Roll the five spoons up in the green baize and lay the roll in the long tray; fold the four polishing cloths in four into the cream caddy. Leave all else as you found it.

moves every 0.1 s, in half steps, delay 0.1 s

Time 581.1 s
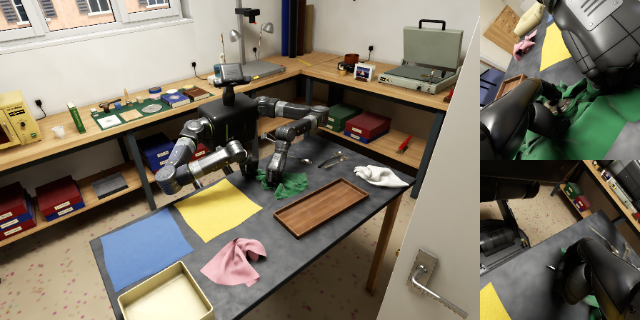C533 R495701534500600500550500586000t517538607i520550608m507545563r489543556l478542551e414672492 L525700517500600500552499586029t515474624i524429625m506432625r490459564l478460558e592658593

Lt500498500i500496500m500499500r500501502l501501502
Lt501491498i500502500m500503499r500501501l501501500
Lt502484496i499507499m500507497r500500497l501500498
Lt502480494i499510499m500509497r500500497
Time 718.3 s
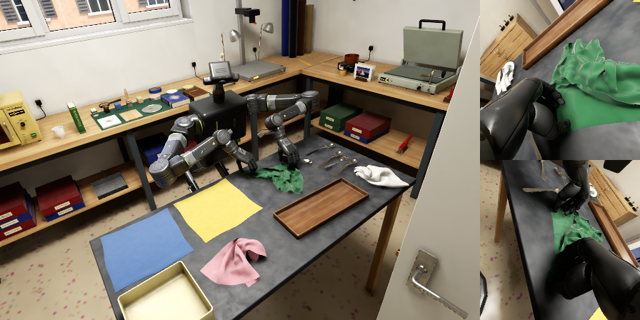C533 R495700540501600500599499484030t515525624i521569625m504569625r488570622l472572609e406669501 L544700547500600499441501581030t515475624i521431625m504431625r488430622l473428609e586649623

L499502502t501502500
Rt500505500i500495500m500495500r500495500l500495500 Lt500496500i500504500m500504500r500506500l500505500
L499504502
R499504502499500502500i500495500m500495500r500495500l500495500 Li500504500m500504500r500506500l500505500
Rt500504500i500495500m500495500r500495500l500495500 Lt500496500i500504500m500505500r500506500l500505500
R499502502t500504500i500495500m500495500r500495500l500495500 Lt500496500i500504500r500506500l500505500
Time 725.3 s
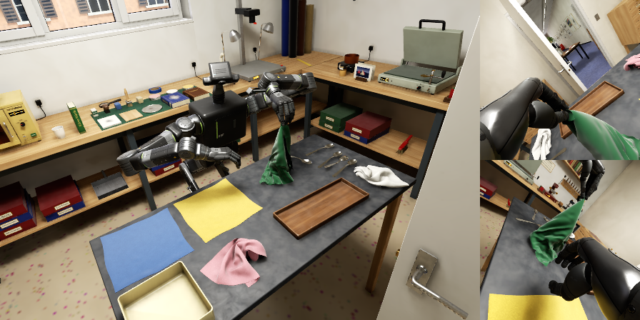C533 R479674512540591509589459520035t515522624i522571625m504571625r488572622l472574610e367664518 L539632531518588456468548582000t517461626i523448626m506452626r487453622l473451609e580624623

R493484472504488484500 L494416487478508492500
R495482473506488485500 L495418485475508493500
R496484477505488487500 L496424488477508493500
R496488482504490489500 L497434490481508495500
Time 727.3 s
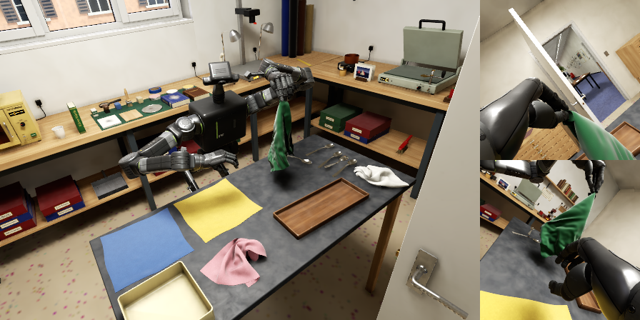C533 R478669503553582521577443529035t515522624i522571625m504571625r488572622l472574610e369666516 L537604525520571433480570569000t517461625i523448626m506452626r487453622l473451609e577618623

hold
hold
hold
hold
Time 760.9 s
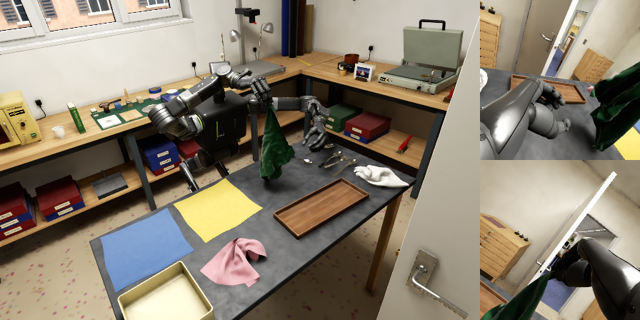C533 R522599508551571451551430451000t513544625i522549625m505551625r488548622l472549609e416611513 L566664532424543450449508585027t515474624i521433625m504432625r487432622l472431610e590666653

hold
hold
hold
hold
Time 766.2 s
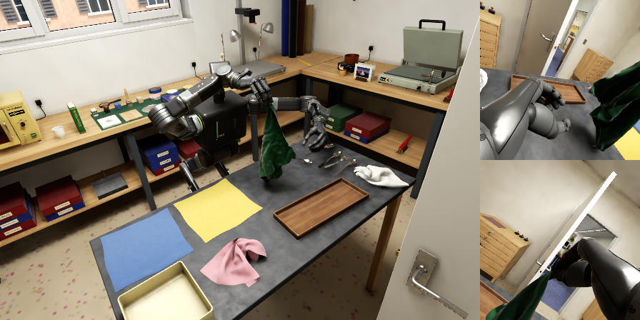C533 R522599508551571451551430451000t513544625i522549625m505551625r488548622l472549609e416611513 L566664532424543450449508585027t515474624i521433625m504432625r487432622l472431610e590666653

L493492478499506504500
L488486457502512507500t500503500m500497500
L483480438503516508500
L478476421503520510500
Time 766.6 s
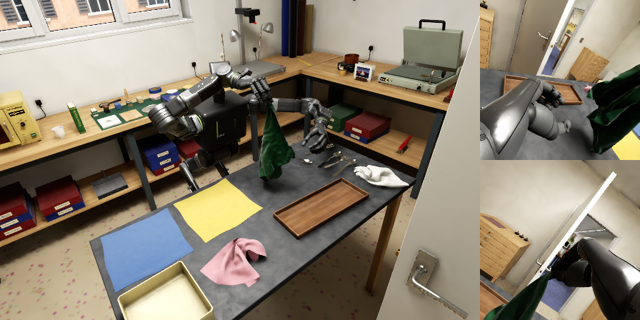C533 R522599508551571451551430451000t513544625i522549625m505551625r488548622l472549609e416611513 L564662525419540456454505589033t515477624i521429625m504429625r487428622l472426610e590667643

L475474414503522510500
L470478420503520510500
L468482432503516508500
L468490454502508505500
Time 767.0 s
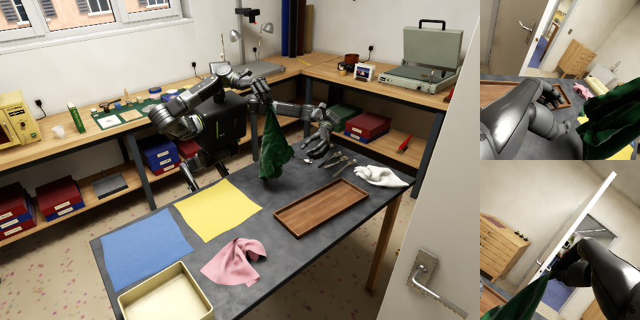C533 R522599508551571451551430451000t513544625i522549625m505551625r488548622l472549609e416611513 L559658510412535469467500594033t515477624i521429625m504429625r487428622l472426610e586668622

L467496468501504503500e488492463
L467504481
L465506485
L464506487
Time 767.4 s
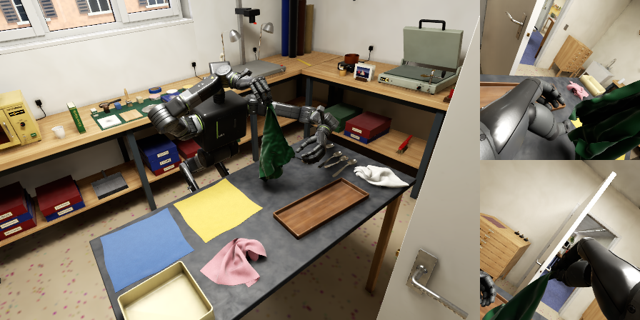C533 R521599508551571451551430451000t513544625i522549625m505551625r488548622l472549609e416611513 L553658505411535471469499595034t515477624i521429625m504429625r487428622l472426610e584667617

L464508487
L467506490
L473504492
L481502495
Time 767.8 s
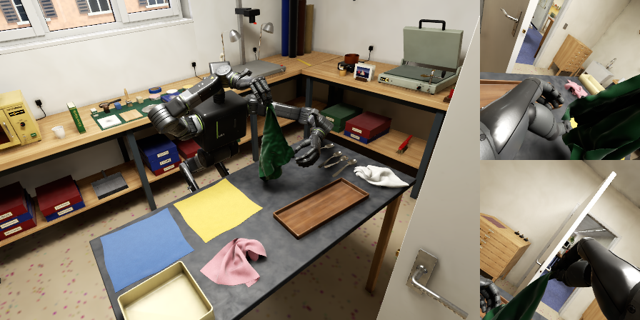C533 R521599508551571451551430451000t513544625i522549625m505551625r488548622l472549609e416611513 L547660502411535471469499595034t515477624i521429625m504429625r487428622l472426610e583668615

L486502497
L492500499
hold
hold
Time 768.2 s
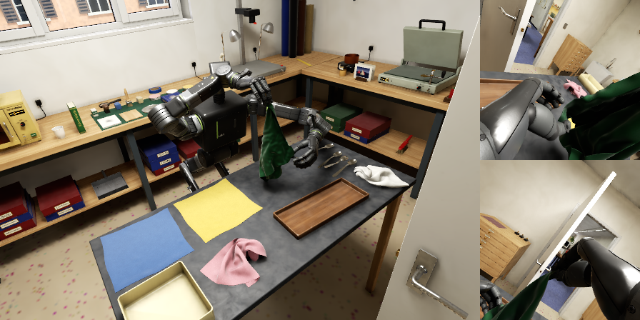C533 R521599508551571451551430451000t513544625i522549625m505551625r488548622l472549609e416611513 L545661501411535471469499595034t515477624i521429625m504429625r487428622l472426610e583668614

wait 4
L501498503
hold
hold
hold
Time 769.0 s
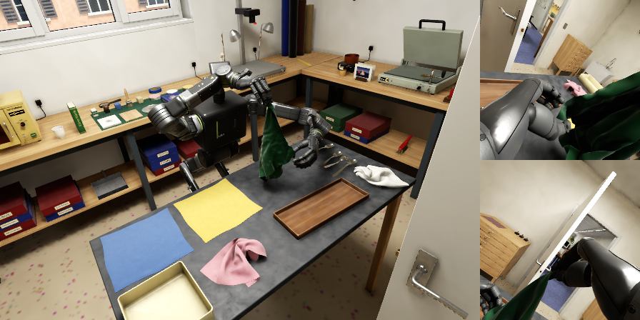C533 R521599508551571451551430451000t513544625i522549625m505551625r488548622l472549609e416611513 L545661501411535471469499595034t515477624i521429625m504429625r487428622l472426610e583668614

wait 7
L500496504t500498500i500502500m500502500r500502500l500501500
L504496506t500495500i500504500m500505500r500505500l500504500
Li500504500r500505500
Lt500496500i500504500m500505500r500505500l500504500
L499498502t500497500i500504500m500505500r500505500l500505500
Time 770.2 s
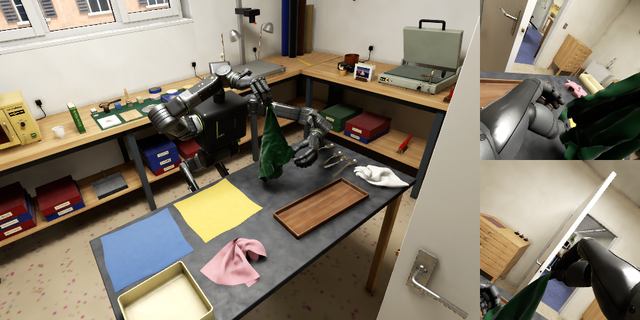C533 R521599508551571451551430451000t513544625i522549625m505551625r488548622l472549609e416611513 L546661502411535471469499595026t515474624i521432625m504433625r487432622l472429610e583668615

Lt500497500i500504500m500505500r500505500l500505500
Lt500497500i500504500m500505500r500505500l500506500
Lt500497500i500505500m500505500r500505500l500506500
Lt500497500i500505500m500505500r500505500l500506500
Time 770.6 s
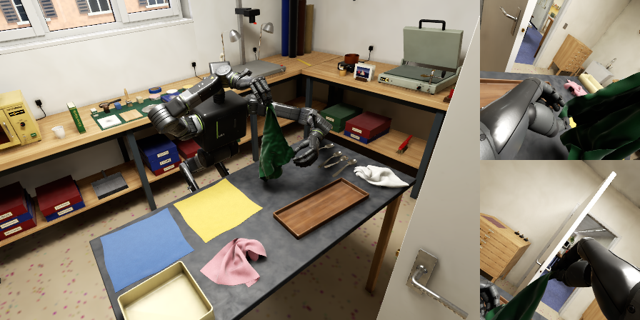C533 R521599508551571451551430451000t513544625i522549625m505551625r488548622l472549609e416611513 L546661502411535471469499595018t515470624i521436625m504438625r487438622l472435610e583668615

Lt500496500i500505500m500505500r500505500l500506500
Lt500496500i500505500m500505500r500505500l500506500
Lt500496500i500505500m500505500r500505500l500506500
Lt500496500i500505500m500505500r500506500l501506499
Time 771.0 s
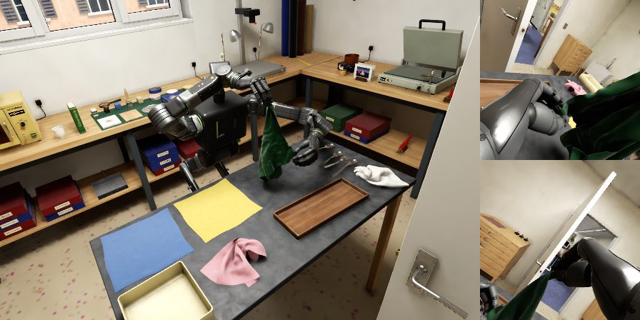C533 R521599508551571451551430451000t513544625i522549625m505551625r488548622l472549609e416611513 L546661502411535471469499595008t515466624i521442625m504444625r487444622l472442610e583668615

Lt500496500i500505500m500505500r500506500l501507499
Lt500496500i500505500m500505500r500506500
Lt500496500i500506499m500505500
Lt500495500i500506499
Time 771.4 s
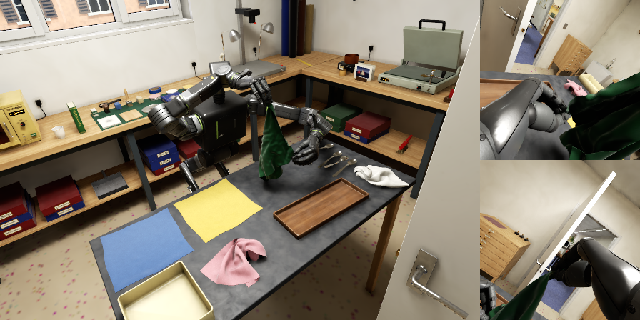C533 R521599508551571451551430451000t513544625i522549625m505551625r488548622l472549609e416611513 L546661502411535471469499595000t515462625i521448626m504451626r487452622l473450609e583668615

Lt500494500
Lt500495499i500504499
Lt501481493i499511496m501505497
Lt503469485i498517492m501509495
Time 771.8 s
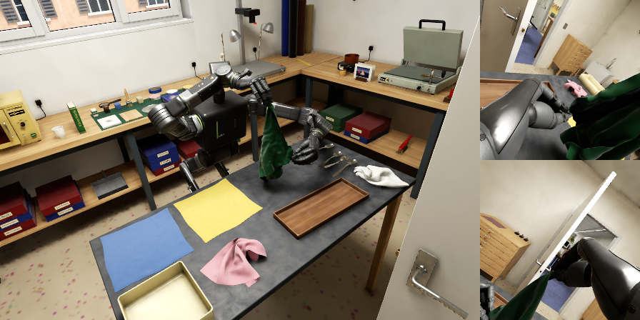C533 R521599508551571451551430451000t513544625i522549625m505551625r488548622l472549609e416611513 L546661502411535471469499595000t515463626i522450626m504452626r487453622l473451609e583668615

Lt505461480i497522490m501511494
hold
Lt506464481
hold
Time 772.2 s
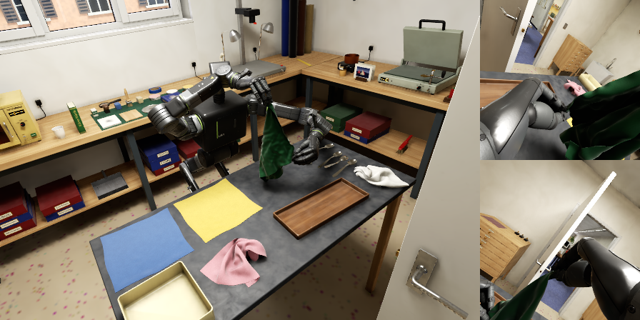C533 R521599508551571451551430451000t513544625i522549625m505551625r488548622l472549609e416611513 L546661502411535471469499595000t514460625i521449626m505454626r487453622l473451609e583668615

hold
hold
Li497523489
Lm500508495
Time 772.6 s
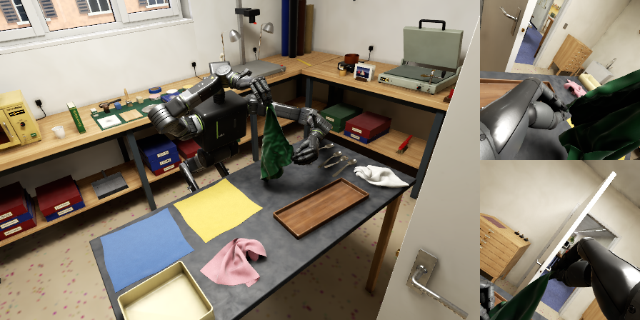C533 R521599508551571451551430451000t513544625i522549625m505551625r488548622l472549609e416611513 L546661502411535471469499595000t515459624i521448626m505455625r487453622l473451609e583668615

hold
hold
hold
Lt506469483
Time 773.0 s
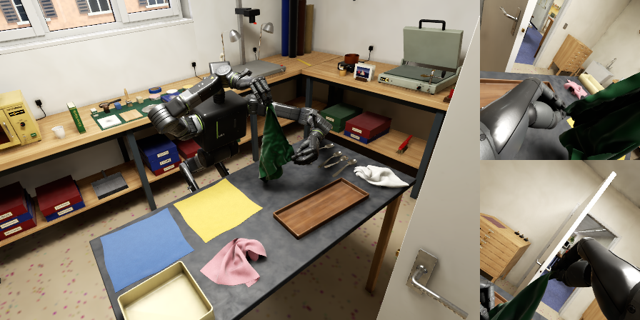C533 R521599508551571451551430451000t513544625i522549625m505551625r488548622l472549609e416611513 L546661502411535471469499595000t514455623i522449626m503456624r487453622l473451609e583668615

hold
hold
hold
hold
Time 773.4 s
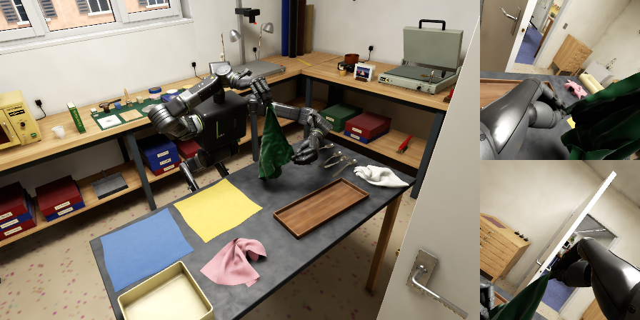C533 R521599508551571451551430451000t513544625i522549625m505551625r488548622l472549609e416611513 L546661502411535471469499595000t514454623i523449626m503457624r487453622l473451609e583668615

hold
hold
hold
hold
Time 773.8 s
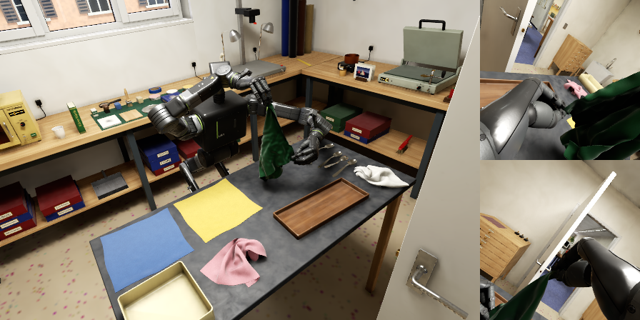C533 R521599508551571451551430451000t513544625i522549625m505551625r488548622l472549609e416611513 L546661502411535471469499595000t514453623i523448626m503457624r487453622l473451609e583668615

hold
hold
hold
hold
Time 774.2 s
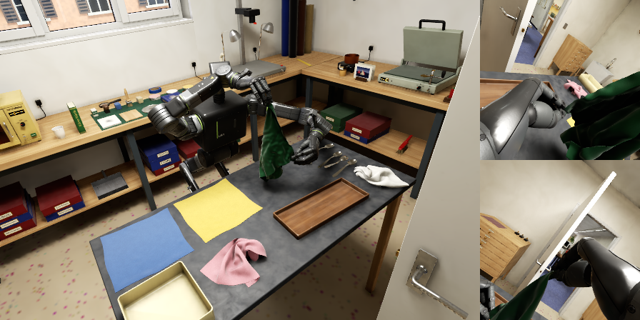C533 R521599508551571451551430451000t513544625i522549625m505551625r488548622l472549609e416611513 L546661502411535471469499595000t514453623i523448626m503457624r487453622l473451609e583668615

hold
hold
hold
hold
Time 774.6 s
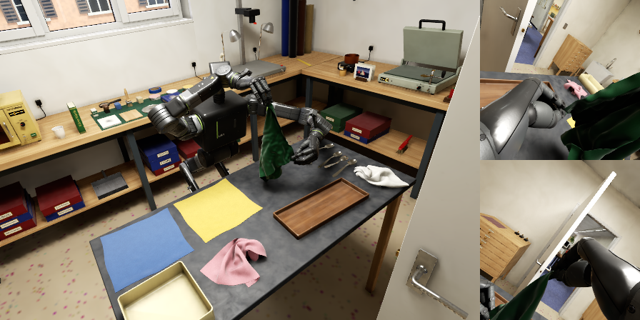C533 R521599508551571451551430451000t513544625i522549625m505551625r488548622l472549609e416611513 L546661502411535471469499595000t514453623i523448626m503457624r487453622l473451609e583668615

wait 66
R496498500500498500500 L503494503499500497500
R491502496502496501500 L509490505498500493500
R484506492506494502500 L521482508497498484500
R477510487510490502500 L528474511498496476500
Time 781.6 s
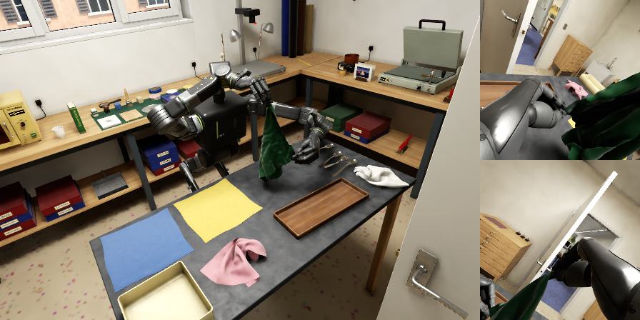C533 R521600507551572453552430451000t513544625i522549625m505551625r488548622l472549609e415612513 L547660502412537470469501595000t514453623i523448626m503457624r487453622l473451609e583668615

R471512485513488500500e463522490 L537466514496494471500
R469516480515486501500 L540460517496492466500e511450517
R468518477516486504500 L540456519496492464500
R472522472518486504500 L538450523496492464500
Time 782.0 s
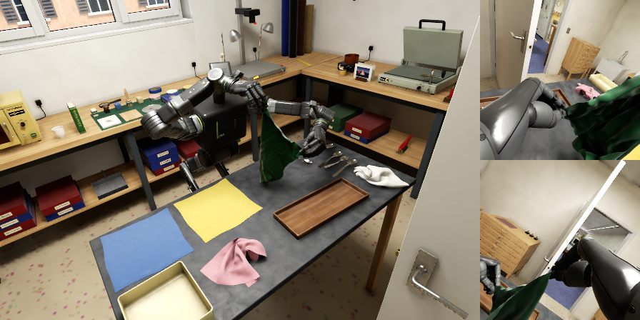C533 R515604503554577465558436449000t513544625i522549625m505551625r488548622l472549609e407618510 L556653505425556465465512593000t514453623i523448626m503457624r487453622l473451609e586657619

R475524471516486504500 L537448527496490464500
R479528466516486504500 L534446530496488464500
R484530464516486504500 L527442531498488465500
R487530461516486502500 L521440534498488465500
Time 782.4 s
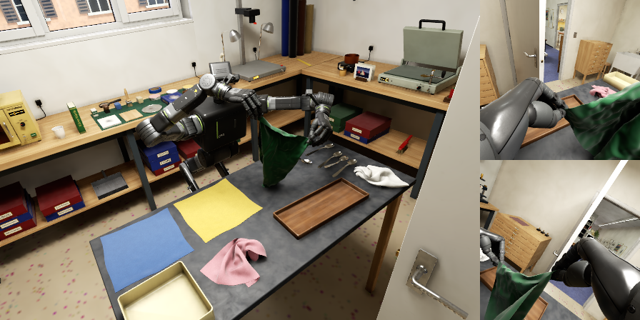C533 R511608498554581477564443448000t513544625i522549625m505550625r488548622l472549609e402623509 L563645509440569459463521590000t514453623i523448626m503457624r487453622l473451609e587651623

R494534459516486502500 L516438536498488465500
R500534460516486504500 L511438538498486465500e498448529
R507534460516486504500 L503438537498486465500e495446526
R510532463516488504500 L497442535497484467500e493450523
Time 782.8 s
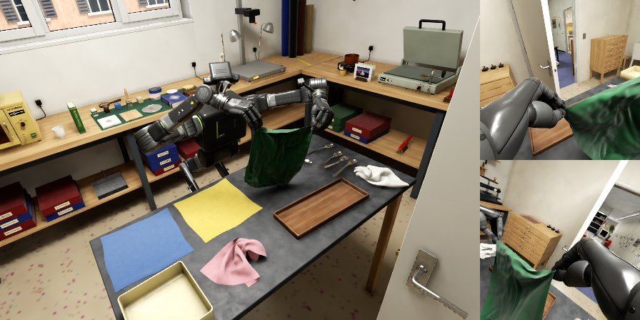C533 R511616489554584494571451449000t513544625i522549625m505550625r488548622l472549609e401631506 L568632517465581453461533586000t514453623i523448626m503457624r487453622l473451609e587638630

R513528466516490504500 L494448532499486470500t505472484
R514524473514492503500 L494456528499488474500
R511518481510494502500 L495468519501490481500
R509512488 L496478511500494487500
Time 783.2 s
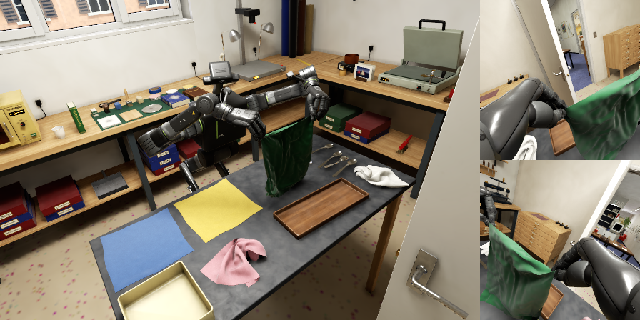C533 R513622484552585505575457449000t513544625i522549625m505551625r488548622l472549609e404634504 L568624522484585450460541582000t514453623i523447626m503457624r487453622l473451609e585631633

R502504494502498501500 L497488507
L498494506
L499496504
hold
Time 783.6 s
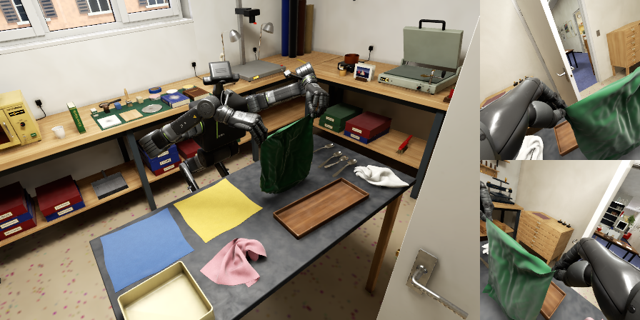C533 R513623483552585506575458449000t513544625i522549625m505551625r488548622l472549609e404634504 L567623522487586450460541582000t514453623i523447626m503457624r487453622l473451609e585631633

hold
hold
hold
hold
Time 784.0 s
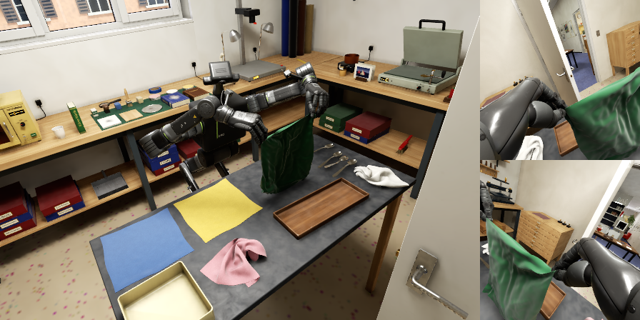C533 R513623483552585506575458449000t513544625i522549625m505551625r488548622l472549609e404634504 L567623522487586450460541582000t514453623i523447626m503457624r487453622l473451609e585630633

hold
hold
hold
R501496503
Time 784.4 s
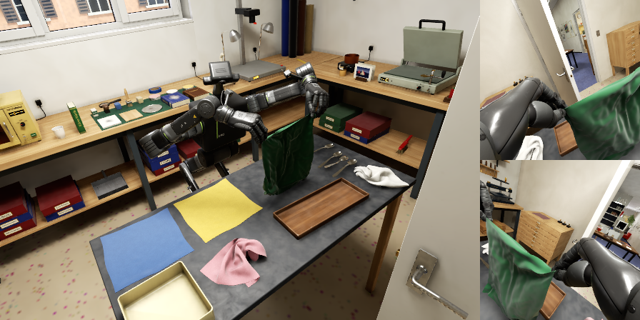C533 R513623483552585506575458449000t513544625i522549625m505551625r488548622l472549609e404634504 L567623522487586450460541582000t514453623i523447626m503457624r487453622l473451609e585630633

hold
hold
R499498504
hold
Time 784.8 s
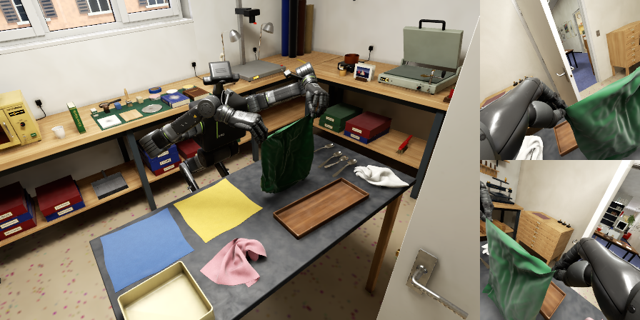C533 R514623483552585506575458449000t513544625i522549625m505551625r488548622l472549609e405634504 L567623522487586450460541582000t514453623i523447626m503457624r487453622l473451609e585630633

hold
hold
hold
hold
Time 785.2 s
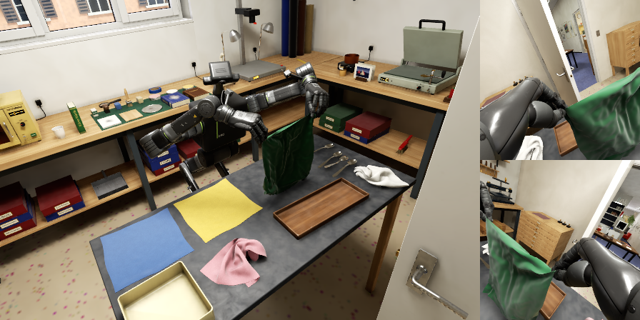C533 R514623483552585506575458449000t513544625i522549625m505551625r488548622l472549609e405634504 L567623522487586450460541582000t514453623i523447626m503457624r487453622l473451609e585630633

hold
hold
hold
hold
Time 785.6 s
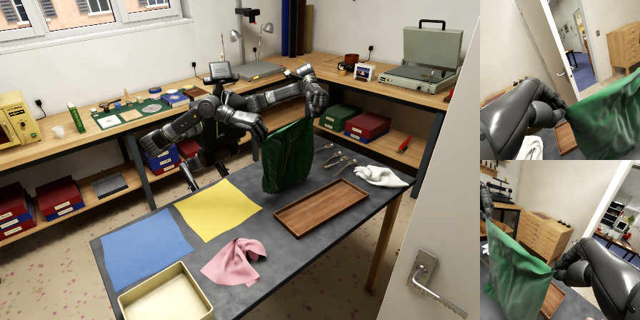C533 R514623483552585506575458449000t513544625i522549625m505551625r488548622l472549609e405634504 L567623522487586450460541582000t514453623i523447626m503457624r487453622l473451609e585630633

hold
hold
hold
hold
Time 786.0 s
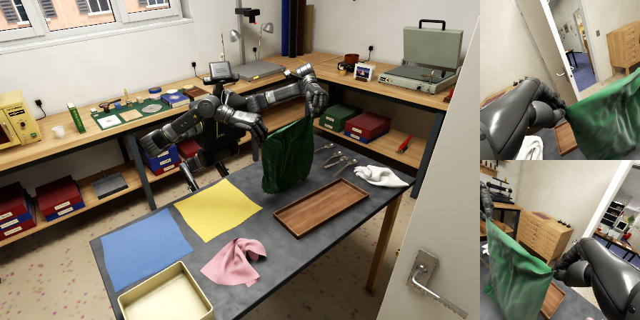C533 R514623483552585506575458449000t513544625i522549625m505551625r488548622l472549609e405634504 L567623522487586450460541582000t514453623i523447626m503457624r487453622l473451609e585630633

hold
hold
hold
hold
